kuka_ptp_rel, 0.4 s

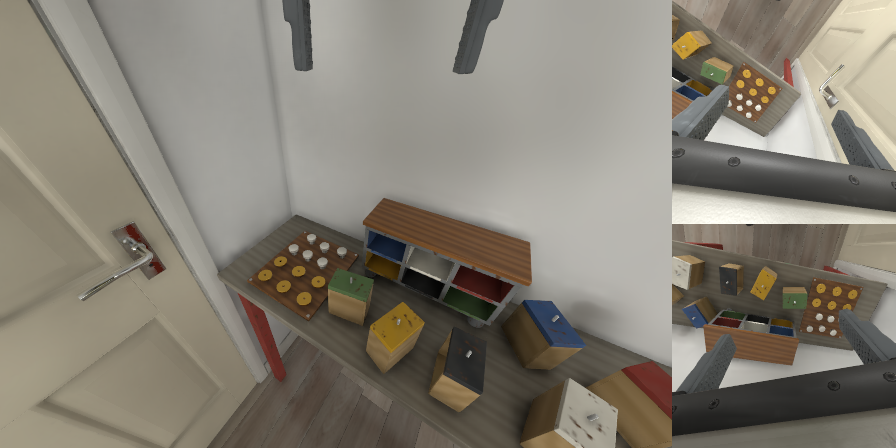R joints 155 3 -115 70 -24 100 -122, 341 14 526, 0 0 -100, 0 100 0, 110. L joints 4 145 32 85 -30 115 -155, 284 286 578, 0 0 -100, 0 100 0, 110. Torso joints 485. Base. Camera 125 14 531, 78 12 -62, 16 -99 0

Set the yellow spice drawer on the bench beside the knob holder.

SET_base({forward 0.0, left 0.0, turn_left -13.23})
